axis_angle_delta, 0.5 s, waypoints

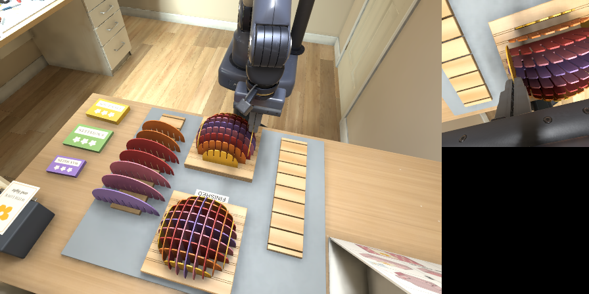R 451 73 979, 0 0 -100, 1 -100 0, 1. Base. Camera 879 85 1441, -59 -14 -80, -25 97 2

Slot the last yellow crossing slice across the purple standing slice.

position: 0.0 0.0 -1.1; rotation: 0.19 -0.98 0.02 0.1; gripper: 0.0
base: 0.0 0.0 0.0
